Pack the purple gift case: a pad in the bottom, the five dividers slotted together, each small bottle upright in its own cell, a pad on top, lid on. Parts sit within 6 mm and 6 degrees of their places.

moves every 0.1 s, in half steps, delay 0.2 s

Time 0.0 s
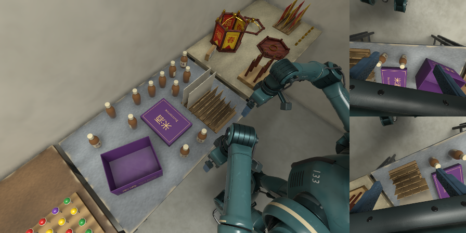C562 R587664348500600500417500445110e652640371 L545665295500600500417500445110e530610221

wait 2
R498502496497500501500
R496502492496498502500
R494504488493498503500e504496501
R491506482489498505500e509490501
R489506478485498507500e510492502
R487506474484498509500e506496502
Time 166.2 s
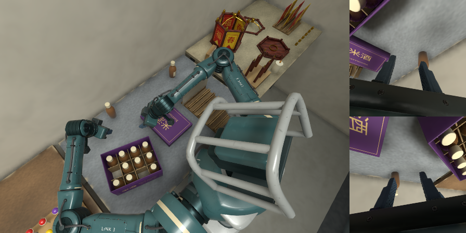C562 R469708355449585508484499401048e557646394 L425707346513589543406497535048e428671249

R537502608502504504500 L475502614521472495500
R536500610502504504500 L476500608521474495500
R534500609499504504500 L480500596518476495500
R534500609499504504500 L483502571513482499500
R535502607502504504500e555508502 L488500542509488501500
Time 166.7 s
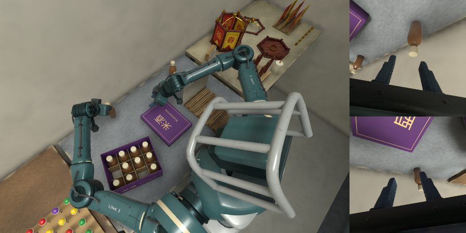C562 R480708388445583511481500402048e583649400 L419708379505578562400500508048e435674275

R535502607502504504500e544506499 L492500519504494501500
R535500607501504506500e540510498
R537502608501504506500
R537500608502504504500
R535500607502504504500
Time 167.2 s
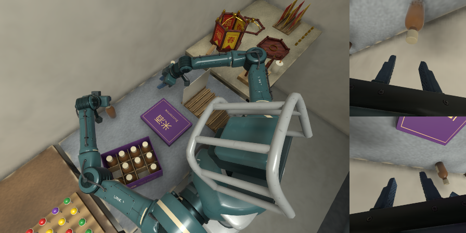C562 R488708414442580513478500402048e594651400 L417708387501576566400501501048e437674279

R535502607502504504500 L500500500
R535502607502502504500
R535500607502502504500
R533500600501504506500e482514505
R529502591e473508503
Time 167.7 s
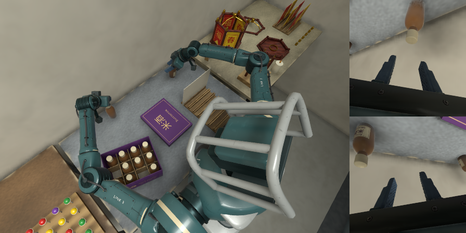C562 R498708444439578516475500403048e598657400 L417708387501575566400500501048e437674279

R520500565e473508501
R513500541502502501500
R506500519
hold
R499500502
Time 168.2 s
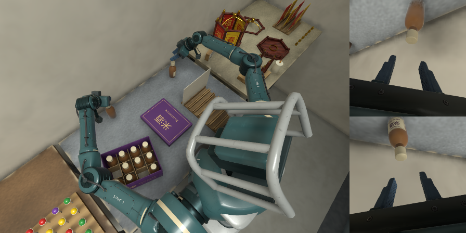C562 R505708464437576517473499404048e592660401 L417708387501575566400500501048e437674279

hold
hold
R501514498500500500496 L500514500500500500496
R501530498 L500532500e502510497
R500552500 L500554500e505520496
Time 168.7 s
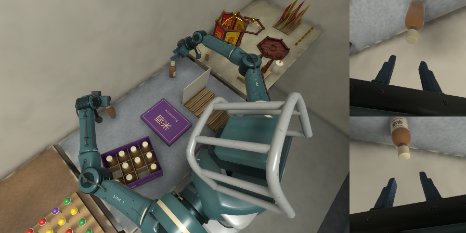C562 R505709465437576518472500404048e591661401 L417708387501575566400500501048e437674279

R500566500 L499566497e507528497
R501560498 L501560498e508526496
R503540499 L500540500
R500518500 L500518500
hold
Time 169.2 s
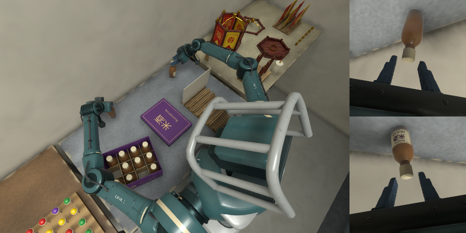C562 R506722465437576518472500404044e590666401 L417721387501575566400500501044e439679279

L500500500
hold
R500500500500500500460 L500500500500500500460
R500500500500500500460 L500500500501500498460
R500500500500500500461 L500500500501500498463
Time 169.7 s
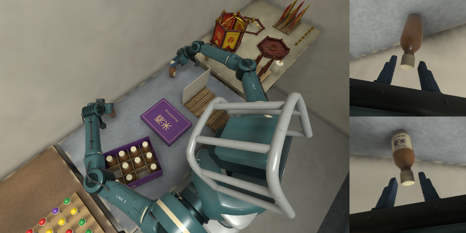C562 R506724465437576518472500404044e590667400 L417723387501575566400500501044e439680279

hold
hold
hold
R500498500 L500498500
R500488500 L500488500
R500472500 L500472500
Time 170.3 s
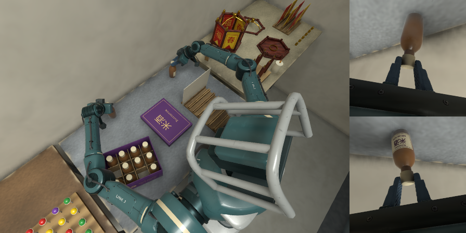C562 R506724465437576518472500404026e590667400 L417723387501575566400501501026e439680279

R500442500 L500444500
R501420496 L502422497502500501500
R495412475502496501500 L504410483502506501500
R489420449500490500500 L509414462500514500500
R481444421499484502500 L516428438500524500500
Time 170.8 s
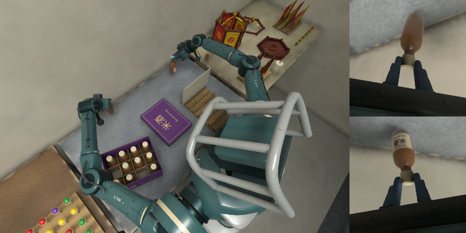C562 R506711464437576518473500404026e592663401 L417711387501575566400501501026e437676278

R478470402499480502500e535476495 L521446420500532500500e471486429
R476482394500478500500e531480494 L524458409500536500500e474490421
R476482391500476500500e522486496 L523458407500536500500e480492428
R478482392499476502500e517490497 L523460407501536498500e485494431
R478482392499478502500 L525464408501538498500
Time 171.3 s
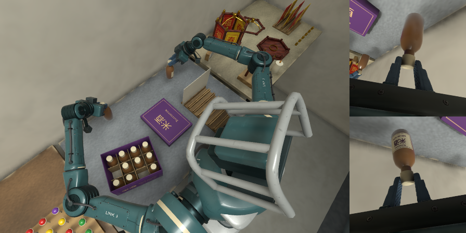C562 R500700440435576507489500401026e601656400 L422694367517575563404500527026e430671263

R478480392500478500500 L524468405500538500500
R478482392500478500500 L524474405500536500500
R476482394500478500500 L523480404500536500500
R476480394500478500500e484484501 L524484402500538500500
R476480394500478500500 L524490402501536498500
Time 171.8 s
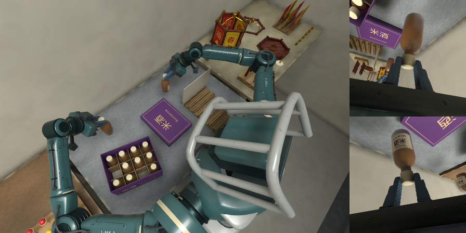C562 R494696411435576494509500400026e603653399 L428686342536575555418499557026e428670246

R478482392499476502500 L524496402499536497500e506492439
R479484393499478502500 L522500401498536499500
R479482393500478500500 L522500401500536500500
R478480392500478500500 L522500406500536500500
R479480393500478500500e451480500 L518500415500532500500
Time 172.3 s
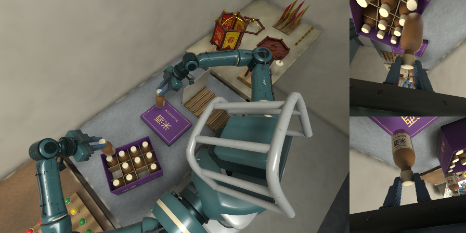C562 R488691382438576481530500404026e597650400 L434684316551576540440498580026e429668229

R479482393500478500500e450478499 L513500439501524498500
R479482393500478500500e442480496 L510500461499514497500
R478482395499478502500e437480493 L504500481
R478482395499478502500e432482489 L500500493500502500500
R479482393500478500500e430478485
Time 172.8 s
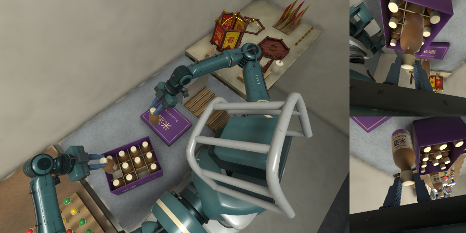C562 R481686353443576469549500413026e583645400 L438685299559576528459498591026e432668218

R481484394500478500500e424482479
R481486394499478502500e423484474 L500498500
R479492393499478502500e420488469
R479498393500478500500e419488463
R481502394500478500500e421494460 L500498500
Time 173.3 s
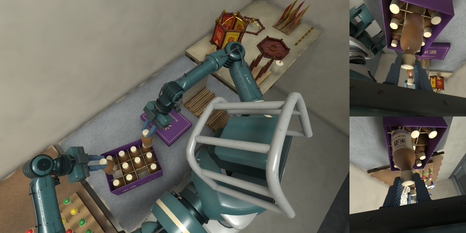C562 R475683321452576457567500426026e559639393 L438685299559576528459498591026e432667217

R482506403499480502500e428498457
R484508414499482502500e436502458
R488508440500488500500e454504468
R493504464500492500500e473500479
R499500484e490502493
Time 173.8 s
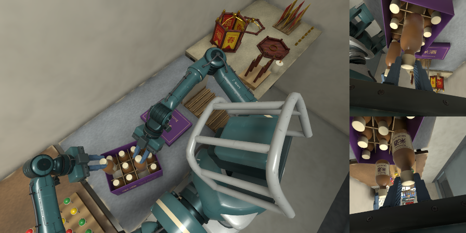C562 R470685298460576449579500438026e543638384 L438685299559576528459498591026e432668217

Re498502499
hold
hold
R500512500 L500510500
R500528500 L499526502
R502552501498500499500 L500552500
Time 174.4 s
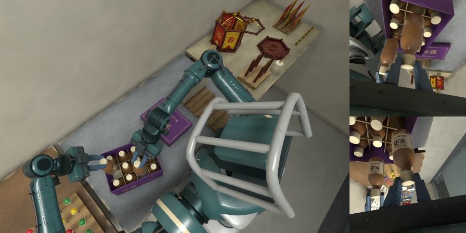C562 R470685295461576448580500440026e539639381 L438685299559576528459498591026e432668217

R502568501e492530502 L500570500
R500570500e492530502 L500572500
R500566500e490528498 L498566499
R502570501e491530499 L499568497
R502576501e491538499 L501576498
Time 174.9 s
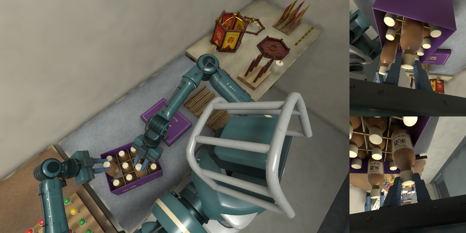C562 R470699295461576448580500440026e537645382 L438699299559576528459498591026e433671215

R502574501e489540495 L500574500
R502564501e490534493 L500564500
R502546501 L500546500
R501528498 L500528500
R501512498 L500512500
